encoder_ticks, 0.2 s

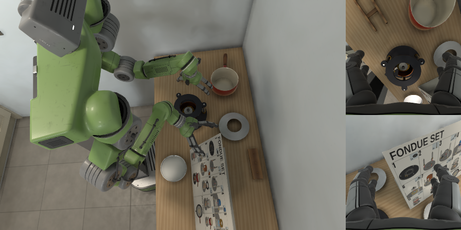R joints -44 -57 52 104 90 110 -46, 372 -201 995, 62 -53 -58, -65 -76 0, 126, tips 18 -74 146, 18 74 146, -18 74 146, -18 -74 147. L joints -23 -41 74 78 119 136 -77, 401 109 977, 13 12 -98, 71 -70 1, 126, tips 19 88 138, 18 -88 138, -18 -88 138, -18 88 138. Torso joints 806. Base. Camera 258 -498 2040, -1 40 -91, 96 -24 -11
1552,1402,2637,3229,3074,3301,1526,126,18,-74,146,18,74,146,-18,74,146,-18,-74,147,1791,1587,2895,2931,3399,3599,1176,126,19,88,138,18,-88,138,-18,-88,138,-18,88,138,806,0,0,2048

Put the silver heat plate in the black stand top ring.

1443,1419,2608,3166,3018,3421,1613,126,18,-74,147,18,74,146,-18,74,147,-18,-74,147,1831,1608,2914,2917,3360,3558,1124,126,19,87,138,18,-88,138,-18,-88,138,-18,88,137,806,0,0,2048
